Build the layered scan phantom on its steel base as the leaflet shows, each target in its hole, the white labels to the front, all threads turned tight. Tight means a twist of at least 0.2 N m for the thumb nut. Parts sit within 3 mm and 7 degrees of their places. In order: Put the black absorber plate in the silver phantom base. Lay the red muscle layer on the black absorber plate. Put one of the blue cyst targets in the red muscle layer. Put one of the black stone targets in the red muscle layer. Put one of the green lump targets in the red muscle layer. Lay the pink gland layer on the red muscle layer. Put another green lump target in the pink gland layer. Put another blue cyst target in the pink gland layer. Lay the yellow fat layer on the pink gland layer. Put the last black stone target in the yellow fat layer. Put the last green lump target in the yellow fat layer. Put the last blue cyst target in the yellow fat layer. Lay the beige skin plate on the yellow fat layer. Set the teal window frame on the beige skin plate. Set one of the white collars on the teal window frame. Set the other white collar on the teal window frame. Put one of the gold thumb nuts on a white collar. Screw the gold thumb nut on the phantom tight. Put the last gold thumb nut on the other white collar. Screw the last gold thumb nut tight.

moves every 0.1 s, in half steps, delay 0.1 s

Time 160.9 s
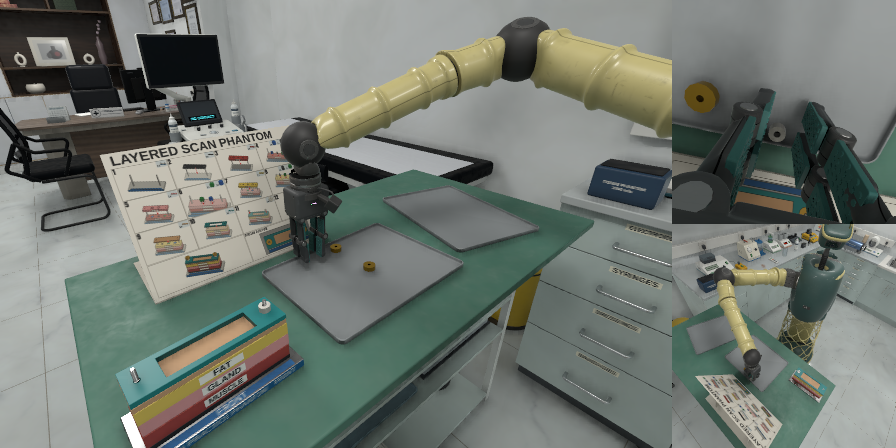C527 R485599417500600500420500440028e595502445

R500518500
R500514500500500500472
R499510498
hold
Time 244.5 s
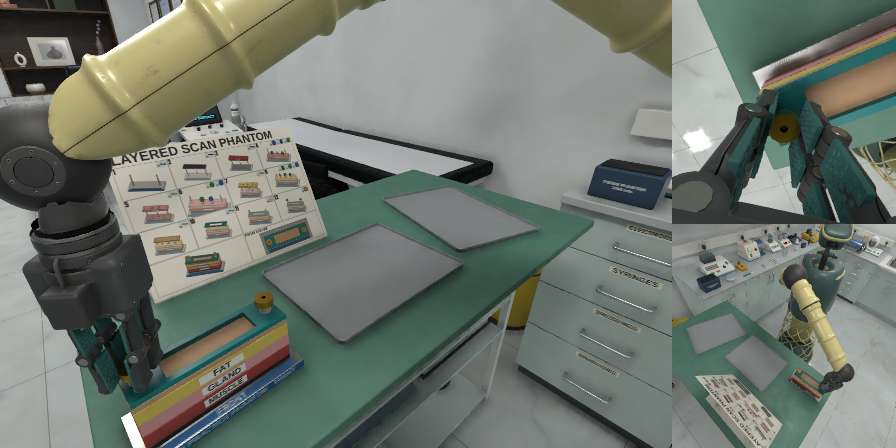C527 R443576320500600500600500502022e544468360

R500500500500496500500
hold
hold
hold
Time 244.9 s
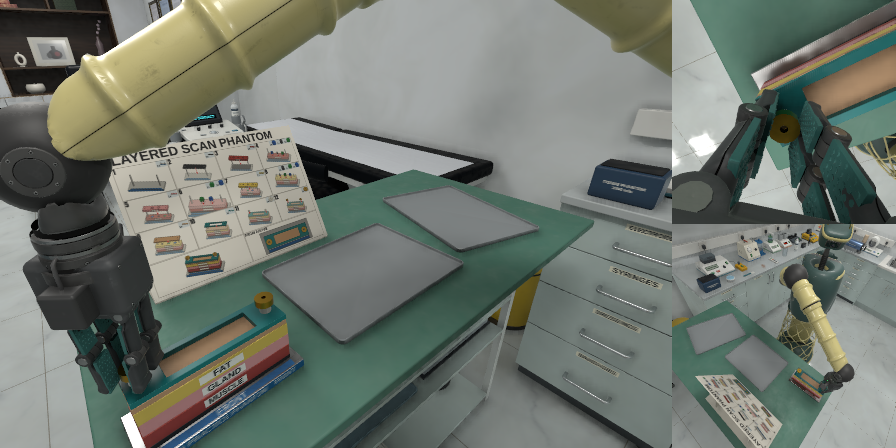C527 R443576320500600500600500500022e544468359

hold
R500498500500498500516
hold
R500498500500500500500
hold
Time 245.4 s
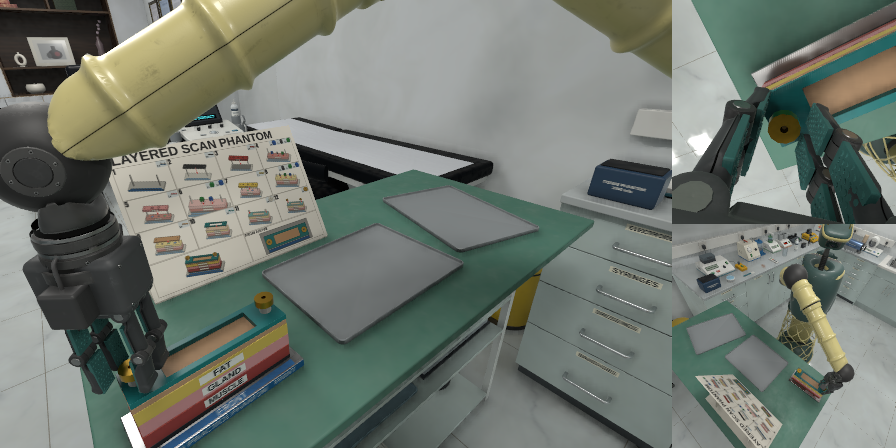C527 R442576320500600500600500500038e544468359

R500498500
R500486500
R502470499
R509448501
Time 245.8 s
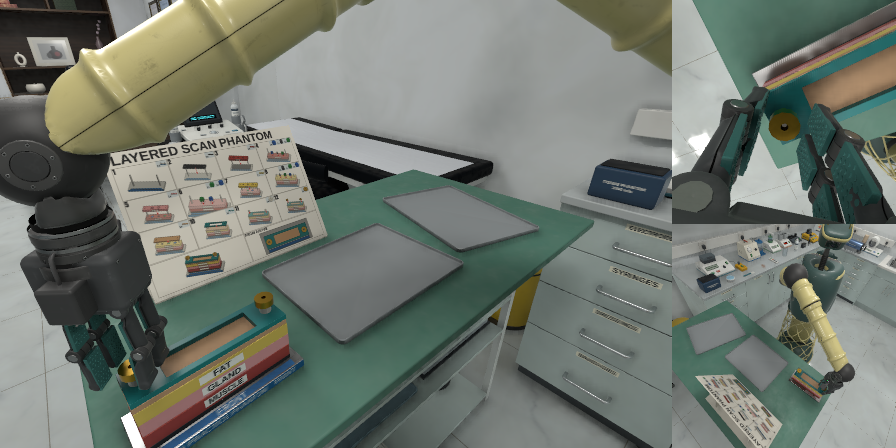C527 R442574320500600500600500500038e544467359

R518432501e527462508
R538428503e541448515
R561434505e552438521
R574440506e561434522
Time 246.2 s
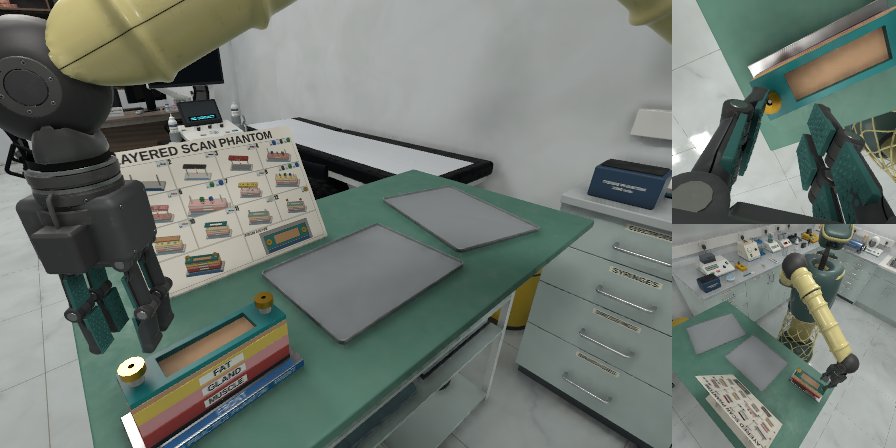C527 R448560320500600500600500500038e550459360

R578444506e564436523
R576450505e563442521
R571452505e559448521
R559462506e548462517
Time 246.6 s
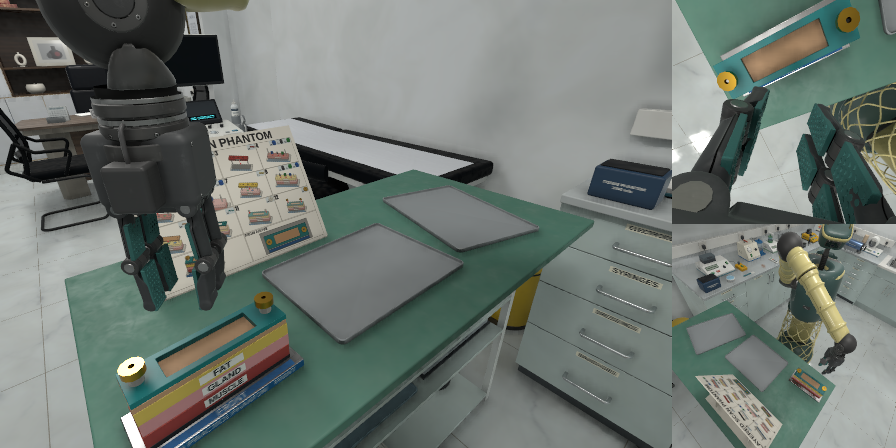C527 R465549321499600500600501500038e564445365

R543472504e535474511
R522486501e518488506
Re505496502
hold
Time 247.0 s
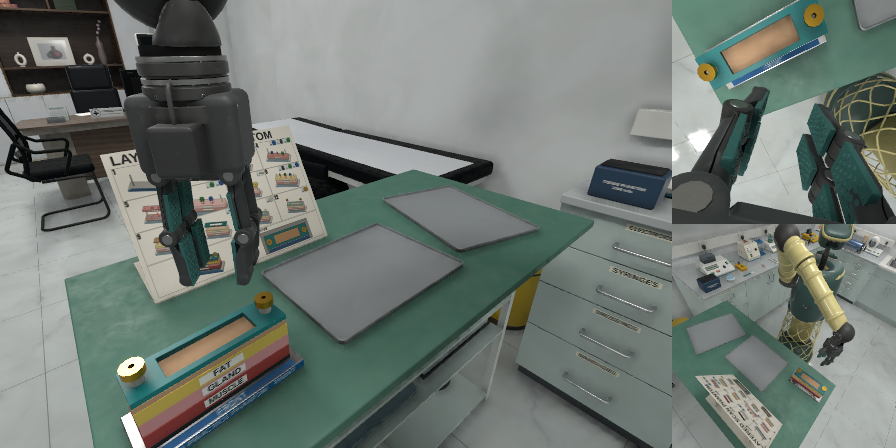C527 R472543322500600500600500500038e572438368

R500500500
hold
hold
hold
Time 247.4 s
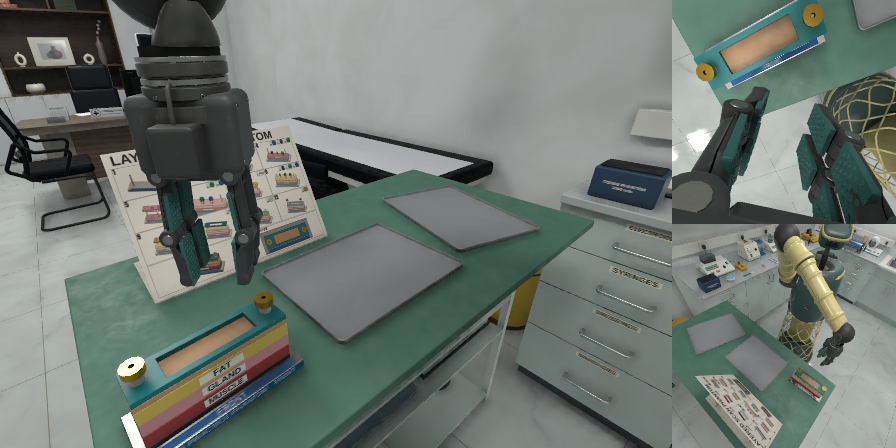C527 R473543322500600500600500500038e572438368

hold
hold
hold
hold
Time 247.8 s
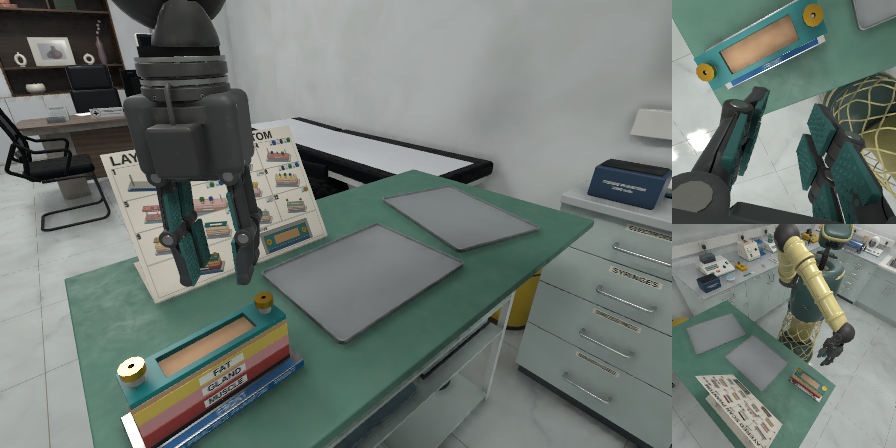C527 R472543322500600500600500500038e572438368

done
